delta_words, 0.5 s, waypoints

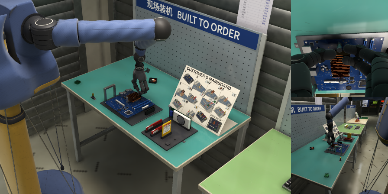R -35 1253 2005, -1 100 0, 58 1 -81, 14, tips 0 -19 159, 15 18 161, -15 17 160. Base. Camera 1309, 0 54 84, 100 -1 0

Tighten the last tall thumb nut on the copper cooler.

R right 6 up 1 near 3 ccw 46t500500500i500500500m500499500 B500500500
